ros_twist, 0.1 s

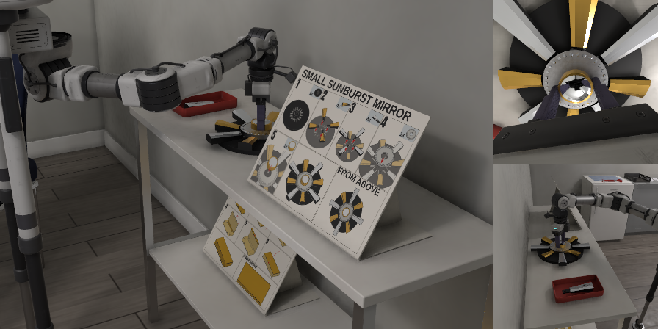R 760 -177 49, 0 0 -100, -49 -87 0, 57. Base. Camera -85 -1776 698, 41 82 -39, 89 -45 0

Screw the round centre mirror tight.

twist: {linear: {x: 0.002, y: 0.003, z: 0.000}, angular: {x: -0.01, y: 0.01, z: -0.18}}
gripper: {position: 0.047}
cmd_vel: {linear: {x: 0.000, y: 0.000}, angular: {z: 0.00}}
